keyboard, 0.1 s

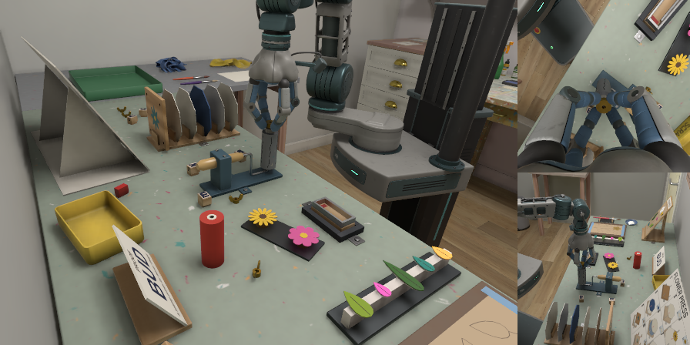R 39 272 748, 0 100 -1, -90 0 -43, 20, tips 0 -20 157, 20 0 157, 0 20 157, -19 0 156. Camera 411, 2 48 88, 100 -4 0

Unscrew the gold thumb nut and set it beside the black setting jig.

> q13 x14
